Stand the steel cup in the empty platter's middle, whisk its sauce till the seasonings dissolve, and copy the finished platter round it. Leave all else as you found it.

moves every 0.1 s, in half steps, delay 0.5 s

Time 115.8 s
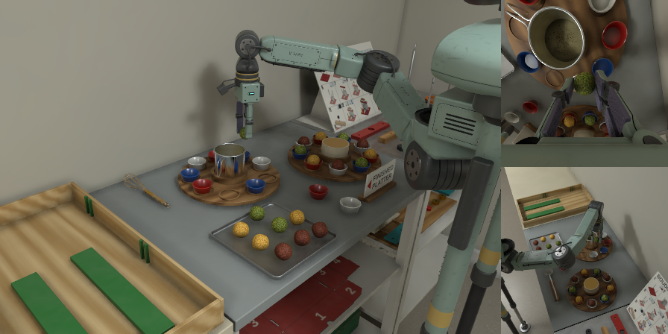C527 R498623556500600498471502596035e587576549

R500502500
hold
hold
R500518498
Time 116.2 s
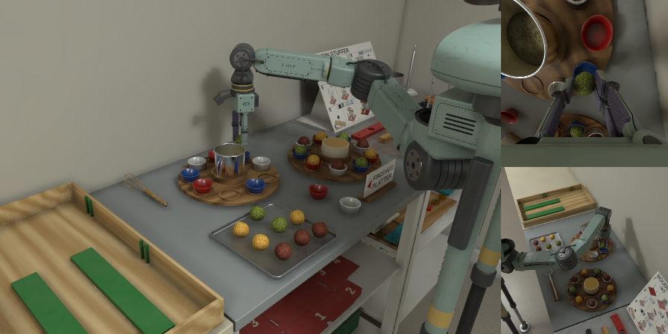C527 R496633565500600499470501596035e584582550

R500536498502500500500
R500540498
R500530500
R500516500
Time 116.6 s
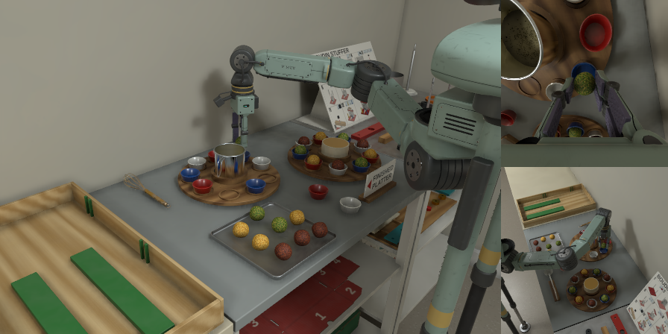C527 R496634566500600500470501596035e584582550

R500508500500500500512
hold
hold
hold
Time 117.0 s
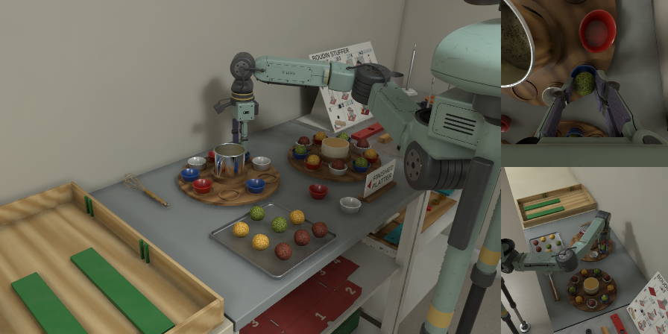C527 R496640565500600500470500596035e585585551

R500496500
R501468496
R503438488500500500503
R509414463500498500500
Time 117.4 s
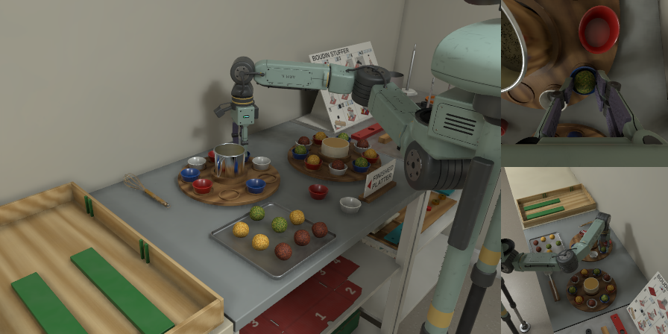C527 R496642565500600500470500596041e585586551

R516414436500494500500
R523436407500492500500
R530464390499490498500
R533486378499490498500
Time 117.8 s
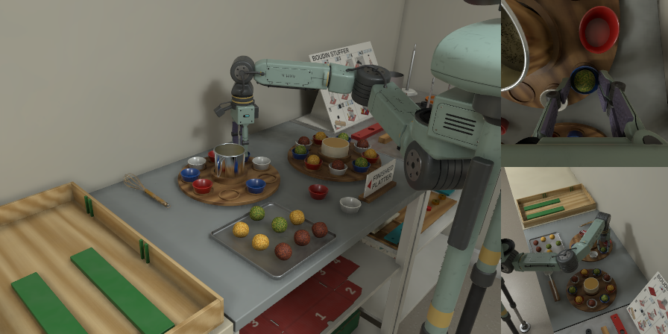C527 R496641565500600500470500596047e585585551

R534498374498490500500
R535506371498490500500
R534510374498490500500e500500500
R534516374498490500500e490498498
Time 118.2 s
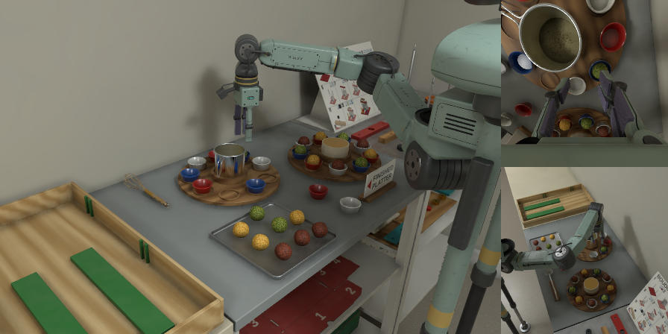C527 R499623553499600501467499595050e589576549

R534522374498490500500
R533522376498490500500
R532522382499490498500
R528522387497490497500e450512496
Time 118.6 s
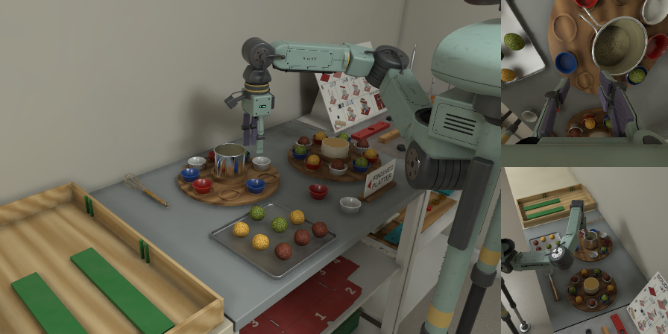C527 R506622527500600501460499592050e593572549

R525520401496490499500e442534500
R521520415498492500500e448520495
R519520426498494500500e455504489
R512514453e473498491
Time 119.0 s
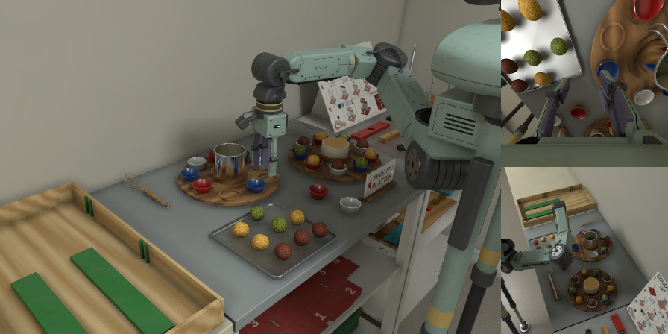C527 R513625501499600501454498589050e590570548

R505510479e486502497
hold
hold
hold
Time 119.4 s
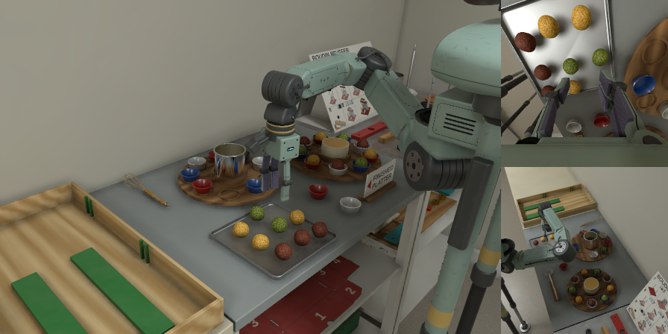C527 R519630480500600501448499585050e579573546

R500522500
R500544500500500502500
R500550500
R500546502
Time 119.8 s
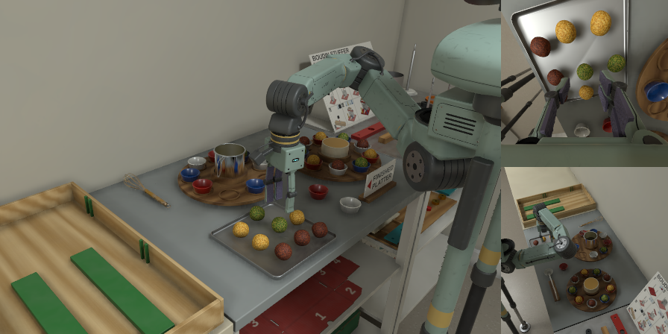C527 R521632473501600500447500585050e575572545

R500538500
R500532500
R500522500
R500512500
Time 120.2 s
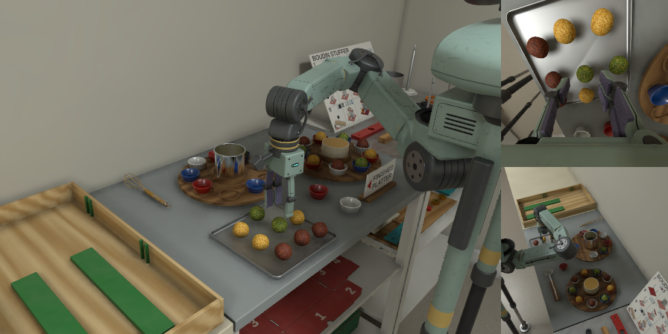C527 R520637473500600500447500585050e575574546

R500504500
hold
R500500500500500500483
hold
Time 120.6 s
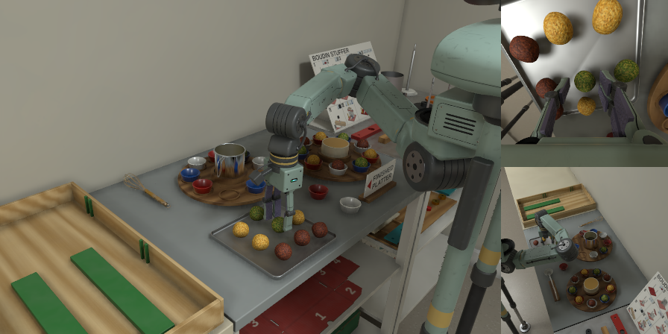C527 R520645473500600500447500585050e574578546

hold
hold
hold
hold
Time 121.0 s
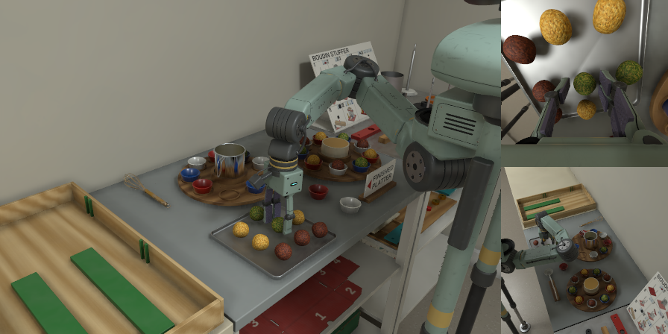C527 R520647473500600500447500585050e574578546

R500496502
R500476502
R498452508
R491434529
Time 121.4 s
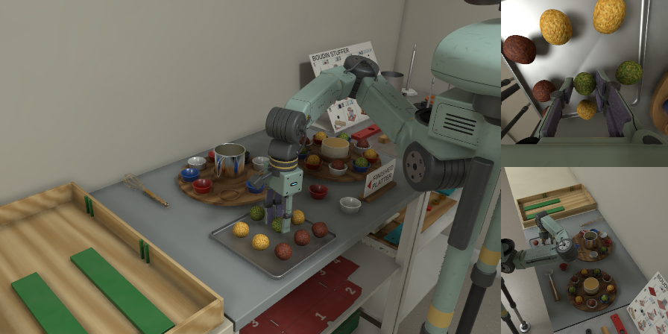C527 R520647473500600500447500585037e574578546

R482432553
R476450579
R470472596
R468490603
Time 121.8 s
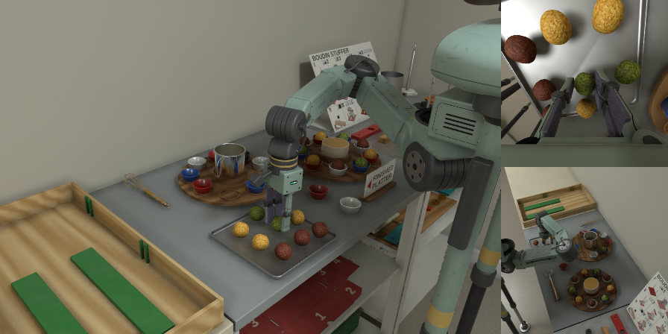C527 R520645474500600500447500585035e574578546

R468498601
R470502596
R472504588
R475508574
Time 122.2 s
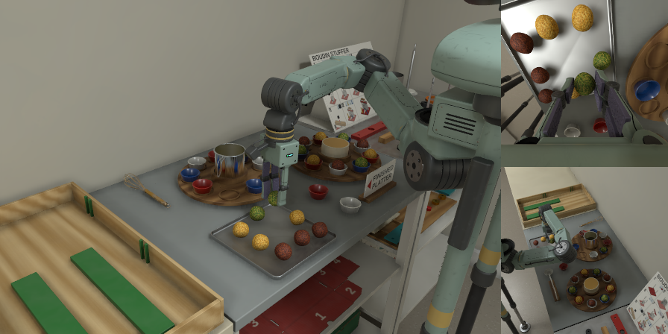C527 R517632484500600500447500585035e582575548

R481510559
R489510534
R494510515
hold
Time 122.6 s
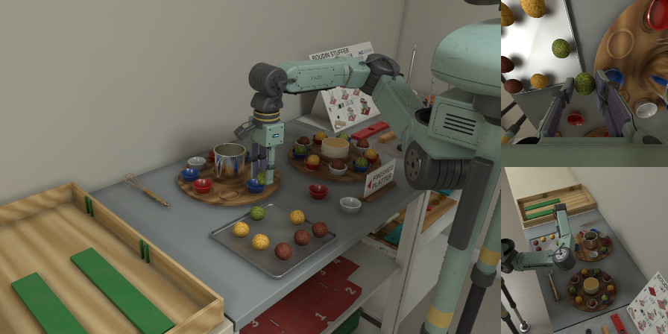C527 R510631505500600499447501585035e588578550

R500502500
hold
hold
R502514500e501516504
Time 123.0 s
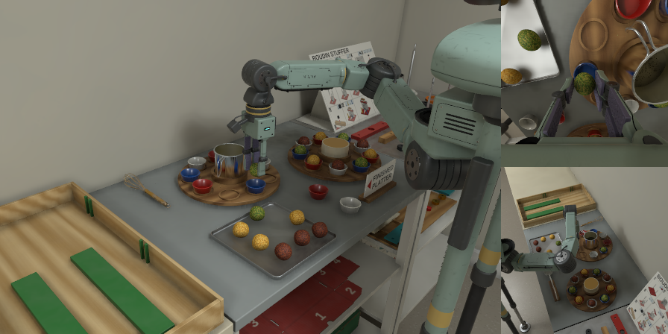C527 R506633517500600499447501585035e590581551

R502528499e501518504
R502532499e503518505
R502526499
R502522500
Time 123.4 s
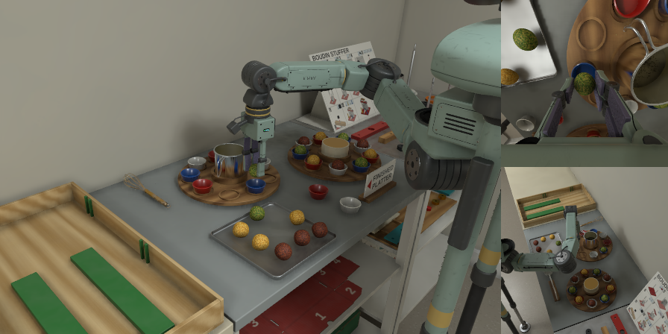C527 R506633518500600500447500585035e590581551

R502518500
R500512500
R500506500502500500512
hold
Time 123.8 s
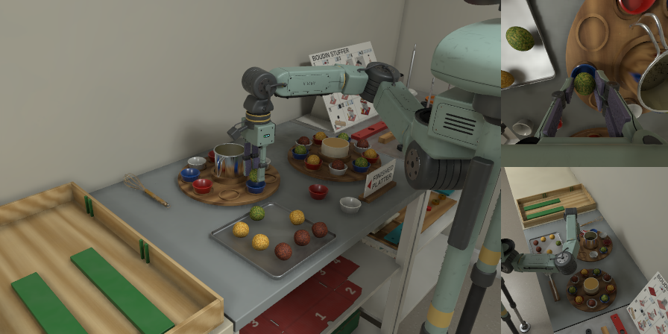C527 R506638518500600500447500585035e590584552

hold
hold
hold
hold
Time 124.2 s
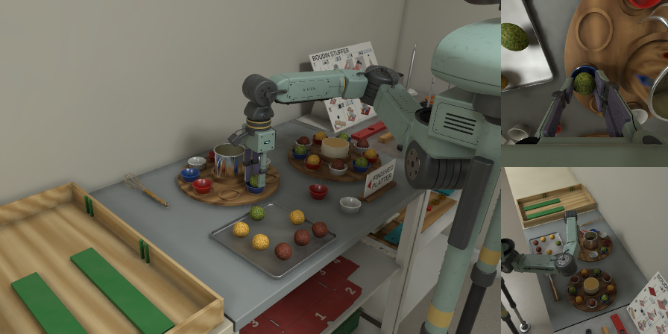C527 R507642518500600500447500585035e590586552

R500496498
R502474490498502500500
R504452474500506500503
R511452439500512500500
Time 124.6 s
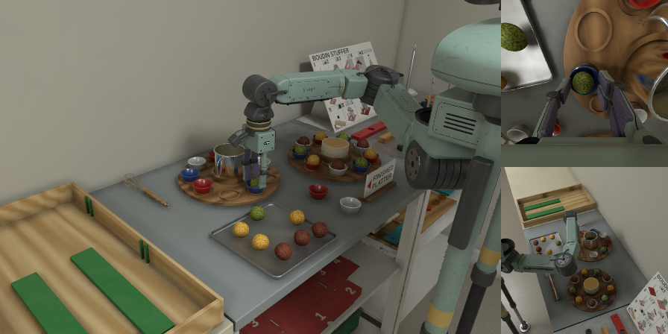C527 R507642518500600501447499585047e590586552

R520470406500520500500
R522484386500524500500
R523492382500526500500
R525496376498526500500
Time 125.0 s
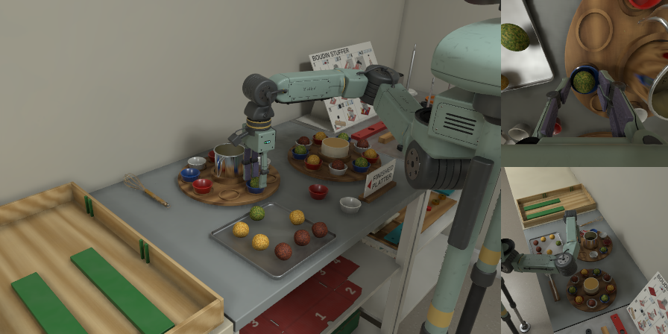C527 R507641518500600500447500585047e590585552

R525498376498526500500e439470472
R524496378498526500500e424496473
R522496386498526500500e423498470
R520498396498524500500e420502465
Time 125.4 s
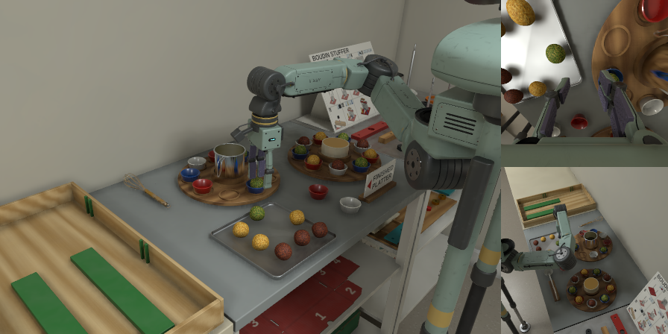C527 R510633500499600501459499591050e586577549

R520498404498520500500e422506464
R517500416498518500500e434500461
R514502429498516500500e448490462
R509504457e465500475
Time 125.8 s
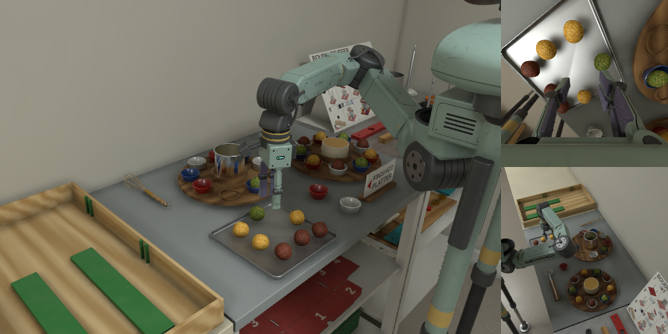C527 R516632474500600501477499597050e573572544

R503504478e478512490
R501504494e490514498
hold
R500500500
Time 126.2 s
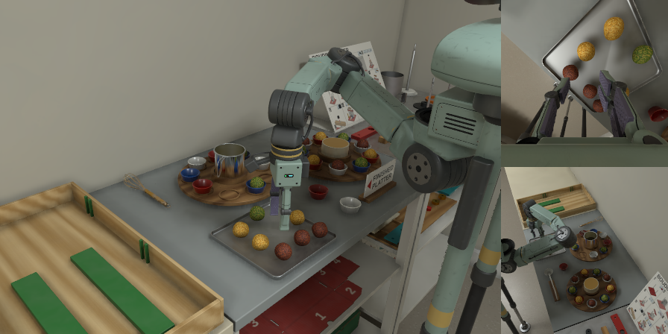C527 R520631454500600501492499600050e557571536

hold
hold
hold
R500522502
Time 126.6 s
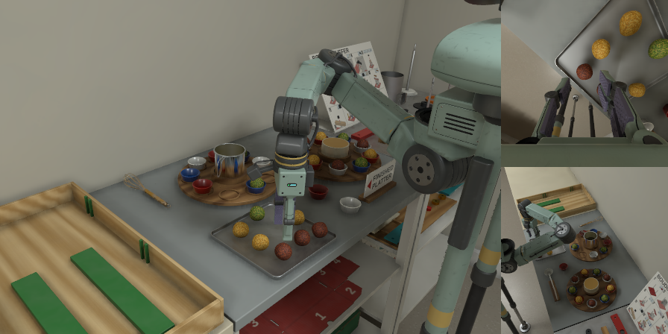C527 R521632447500600500496500600050e552572532

R499544504
R499552504
R500546502
R500540500
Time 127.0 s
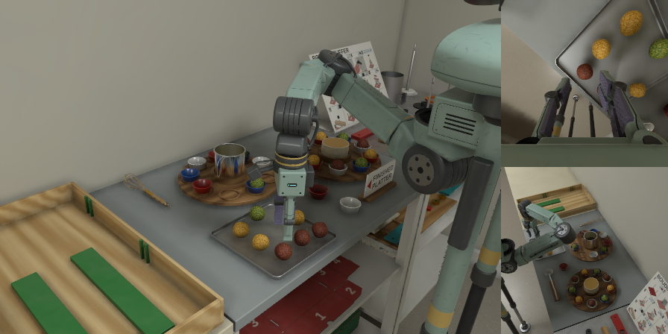C527 R521632447500600500496500600050e552573533

R500532500
R500520500
R500510500500500500484
R500506500
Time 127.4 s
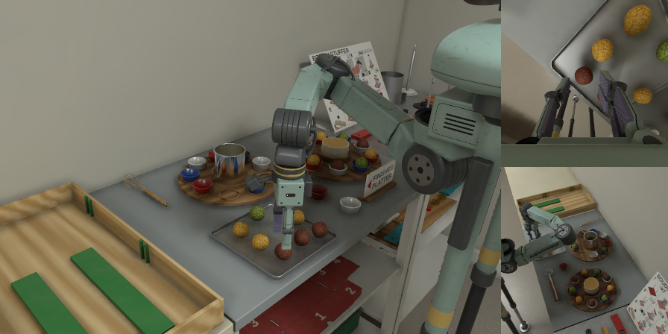C527 R521639448500600500496500600050e551575533

hold
hold
hold
hold
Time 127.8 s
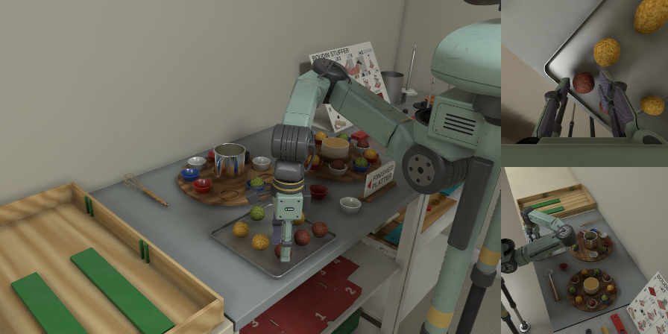C527 R521646448500600500496500600050e550578533

R500494502
R499472504
R493448511
R482428532500498500500e529486516
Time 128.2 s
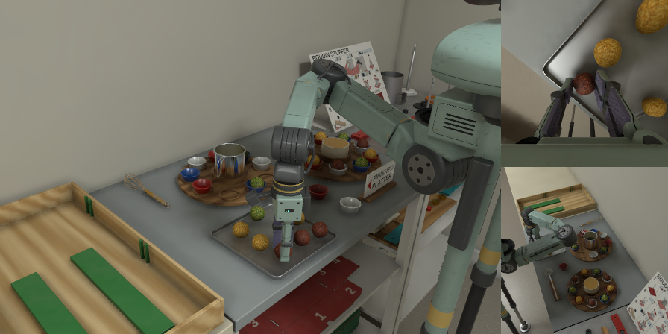C527 R521647448500600500496500600036e550578533

R466418560500496500500
R454418583500494500500
R447426598500494498500
R440440607500492498500
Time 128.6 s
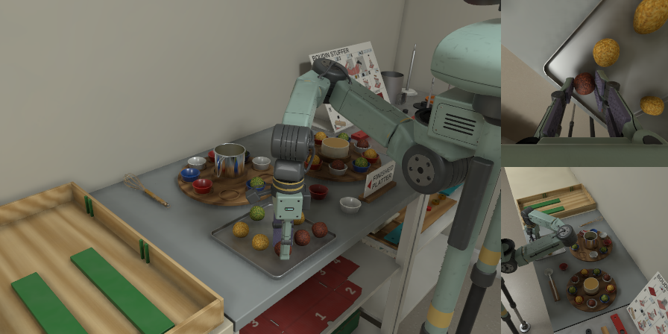C527 R521645448500600500496500600036e550577534

R437456610500492500500
R433474617502492500500
R432490621502492500500
R432498623502490500500e519496507
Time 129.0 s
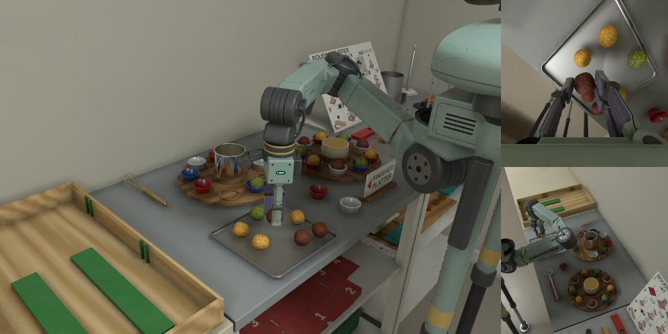C527 R516631457500600500494500600036e559575538

R432500623502490500500e512494503
R432500623501492502500e496500499
R432504621502492500500
R430504621502490500500
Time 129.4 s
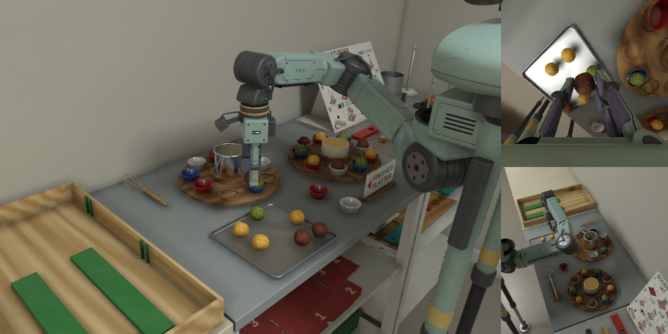C527 R502619482500600499488501599036e567576543

R431504619501490502500
R436510614503492503500
R440520609504494501500
R449538588504494501500
